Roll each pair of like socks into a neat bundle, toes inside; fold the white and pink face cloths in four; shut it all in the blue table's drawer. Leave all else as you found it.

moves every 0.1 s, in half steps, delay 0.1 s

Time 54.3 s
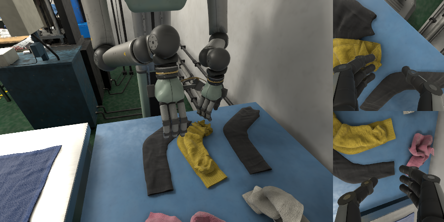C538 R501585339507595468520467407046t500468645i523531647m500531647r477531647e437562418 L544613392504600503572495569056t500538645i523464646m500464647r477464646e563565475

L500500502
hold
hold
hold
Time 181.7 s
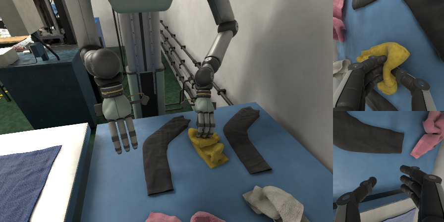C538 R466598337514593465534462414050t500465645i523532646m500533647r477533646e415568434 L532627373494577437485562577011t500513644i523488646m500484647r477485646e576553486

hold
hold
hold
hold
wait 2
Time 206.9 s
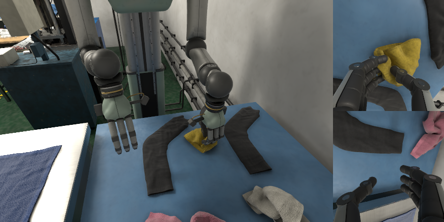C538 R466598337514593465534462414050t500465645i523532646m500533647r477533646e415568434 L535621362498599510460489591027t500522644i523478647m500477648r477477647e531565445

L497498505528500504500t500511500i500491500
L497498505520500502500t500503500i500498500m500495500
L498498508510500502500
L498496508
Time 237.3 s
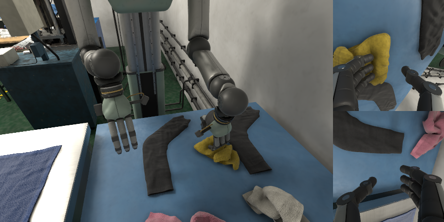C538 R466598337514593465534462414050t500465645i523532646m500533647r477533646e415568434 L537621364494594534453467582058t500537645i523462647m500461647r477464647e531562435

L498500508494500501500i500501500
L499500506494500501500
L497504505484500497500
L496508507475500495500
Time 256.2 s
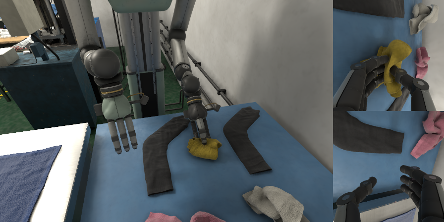C538 R466598337514593465534462414050t500465645i523532646m500533647r477533646e415568434 L532625360518567428489429431008t500511643i523491645m500486647r477490646e511563489

L500498502500500500500t500518502i500483502m500486500r500483501
Lt500519501i500483501m500485500r500483500
Lt500518501m500490500
Lt500510500r500487501
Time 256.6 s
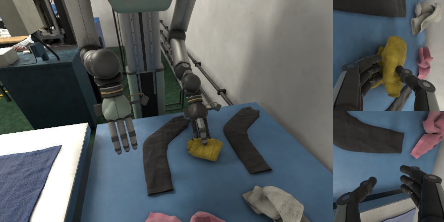C538 R465598337514593465534462414050t500465645i523532646m500533647r477533646e415568434 L532624360517567428489429431038t500529645i523474647m500473647r477478646e510563489

Lt500503500r500488501
Lt500499500r500488501
Lr500487501
Lm500499500r500487502
Lr500486502
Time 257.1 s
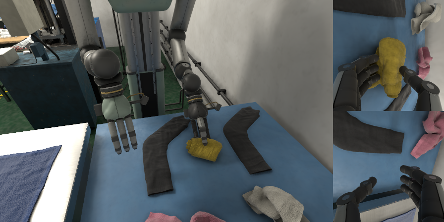C538 R465598337514593465534462414050t500465645i523532646m500533647r477533646e415568434 L532624360517567428489429431043t500531645i523471647m500471647r477475645e510563489

Lt500499500r500486502
Lr500485502
Lr500485502
Lr500484502
Lr500483502
hold
Lr500483502
Lr500482502
L501508504
L503502507504502499500r500481502
L506486511516506501500
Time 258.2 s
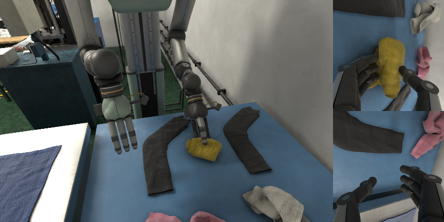C538 R465598337514593465534462414050t500465645i523532646m500533647r477533646e415568434 L532624360517568428489429431043t500531645i523471647m500471647r477473646e510563489

L507474514524510503500r500482502
L508466510522516501500
L511466506519522496500r500495501e535510489
L513470505514526491500r500509500e545510491
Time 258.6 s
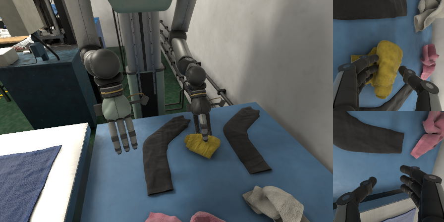C538 R466598337514593465534462414050t500465645i523532646m500533647r477533646e415568434 L533618362510578438483440422043t500531645i523471647m500471647r477456648e515565487

L512472502511526486500r500514499
L510474502510526484500r500514498
L510476500510526484500
L512476501510526484500r500504499
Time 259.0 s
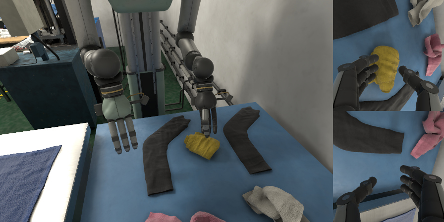C538 R466598337514593465534462414050t500465645i523532646m500533647r477533646e415568434 L536613363507582444461450422043t500531645i523471647m500471647r477468647e524566485

L514476503509526486500
L516478503511528488500
L519480506511528488500
L521478507510528490500
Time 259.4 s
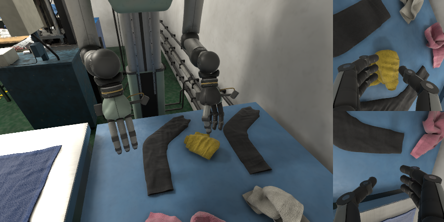C538 R466598337514593465534462414050t500465645i523532646m500533647r477533646e415568434 L539608363505586449441461429043t500531645i523471647m500471647r477470647e527567482

L521478507510528490500
L519480506510528490500
L521480508509528488500
L521480508509528488500
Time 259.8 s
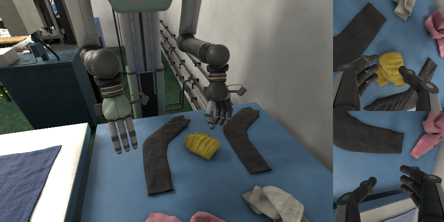C538 R466598337514593465534462414050t500465645i523532646m500533647r477533646e415568434 L544604364502589455425472441043t500531645i523471647m500471647r477471647e520567477

L523480509510528490500
L521480507510528490500
L515484505508522491500
L509490504505512495500
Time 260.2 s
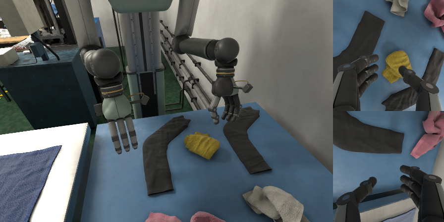C538 R466598337514593465534462414050t500465645i523532646m500533647r477533646e415568434 L548600366501592461412482456043t500531645i523471647m500471647r477471647e515567469

hold
hold
hold
hold
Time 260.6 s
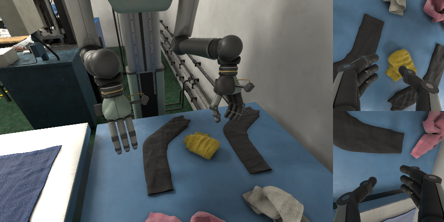C538 R466598337514593465534462414050t500465645i523532646m500533647r477533646e415568434 L549599366501593462410484459043t500531645i523471647m500471647r477471647e515567469

L500500498503514495500
L499502496506528489500
L499504496506534489500
L500504498506534489500
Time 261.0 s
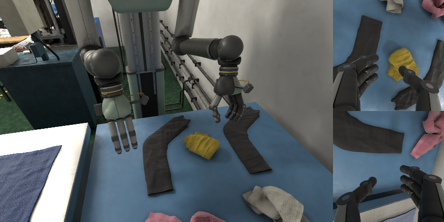C538 R466598337514593465534462414050t500465645i523532646m500533647r477533646e415568434 L549600365501594465405490471043t500531645i523471647m500471647r477471647e516567466

L500502498506534489500e501498474
L498502498507534487500
L499502496507534487500
L501502496506536489500
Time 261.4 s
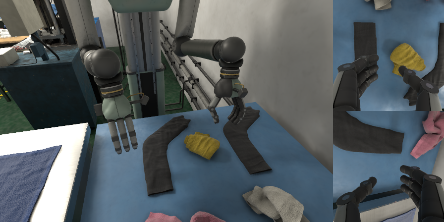C538 R466598337514593465534462414050t500465645i523532646m500533647r477533646e415568434 L549601364501595470400500496043t500531645i523471647m500471647r477471647e518567462

L501502496506534489500
L499502496506534489500
L496502497506534489500
L497504495508536491500
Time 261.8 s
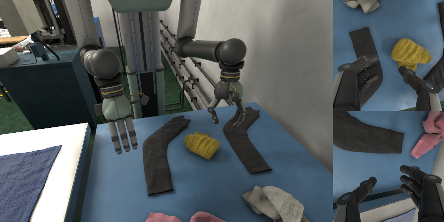C538 R466598337514593465534462414050t500465645i523532646m500533647r477533646e415568434 L549602363502597474403508522043t500531645i523471647m500471647r477471647e519567458

L493504494508536493500
L489504492507534495500
L489504492509534496500
L489504492509536496500
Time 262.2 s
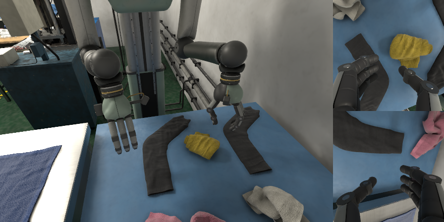C538 R466598337514593465534462414050t500465645i523532646m500533647r477533646e415568434 L547603362500598479413510547043t500531645i523471647m500471647r477471647e518566453

L488504491509536496500
L488504491509536496500e510498482
L489504492509536496500
L489506494509534496500
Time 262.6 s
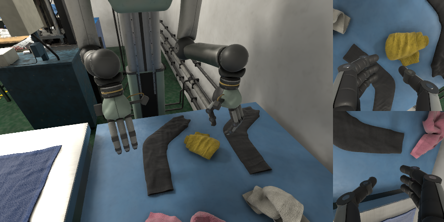C538 R466598337514593465534462414050t500465645i523532646m500533647r477533646e415568434 L545604359499599487429509570043t500531645i523471647m500471647r477471647e520565448

L488504491507536497500
L489504492507536497500
L488506491509536496500
L488506489509536496500
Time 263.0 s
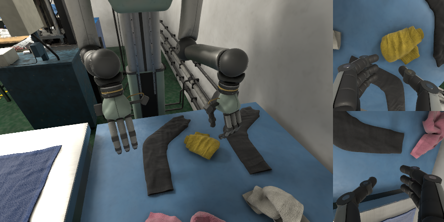C538 R466598337514593465534462414050t500465645i523532646m500533647r477533646e415568434 L543606357499600493451506587043t500531645i523471647m500471647r477471647e520564443

L488506489511534498500
L500498502500500500500
hold
hold
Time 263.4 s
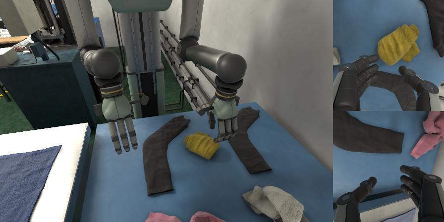C538 R466598336514593465534462414050t500465645i523532646m500533647r477533646e415568434 L541607356500600496461503592043t500531645i523471647m500471647r477471647e521564441

hold
hold
hold
hold
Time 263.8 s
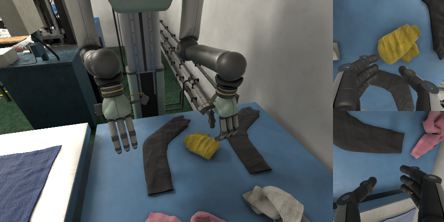C538 R466598337514593465534462414050t500465645i523532646m500533647r477533646e415568434 L541607356500600496460504592043t500531645i523471647m500471647r477471647e521564441

L498498500500502500500
L493498496502506500500
L488498491504510503500e508498491
L482498486504514503500e512498490
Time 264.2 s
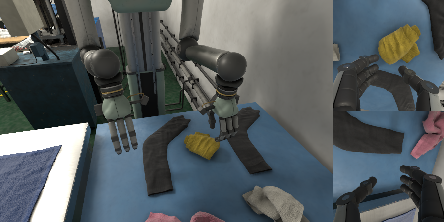C538 R466598337514593465534462414050t500465645i523532646m500533647r477533646e415568434 L540607356499600497463502593043t500531645i523471647m500471647r477471647e521563440

L481498484504518503500e513496488
L477500483505520503500e514496484
L475500482507522504500e516496481
L473502482507526506500e517494479
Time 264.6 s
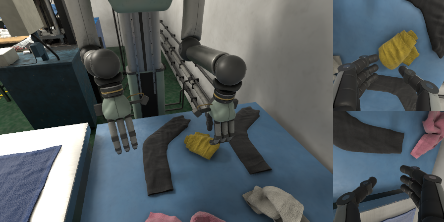C538 R466598337514593465534462414050t500465645i523532646m500533647r477533646e415568434 L536607352497600501476498597043t500531645i523471647m500471647r477471647e524563437

L475504484505526505500e517492479
L476506487505526503500e517492479
L479508492505528503500e517492477
L483508494505526503500e519490477
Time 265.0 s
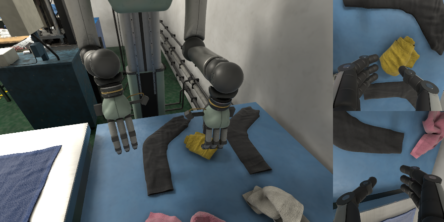C538 R466598337514593465534462414050t500465645i523532646m500533647r477533646e415568434 L530608348494600507496492600043t500531645i523471647m500471647r477471647e528561433

L486510497506524501500e519490477
L492512498504524501500e517490479
L496514501502524500500e516490481
L497510504502520498500e514490481
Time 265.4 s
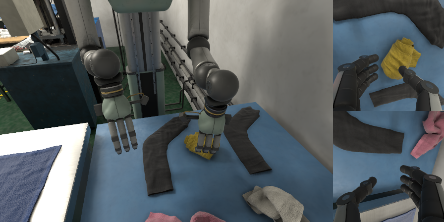C538 R466598337514593465534462414050t500465645i523532646m500533647r477533646e415568434 L528611347495599512515489598043t500531645i523471647m500471647r477471647e531559429

L503512507502518498500e514492482
L505510505500516498500e512492484
L505508505500514498500e509492486
L507506506500512498500e507492487
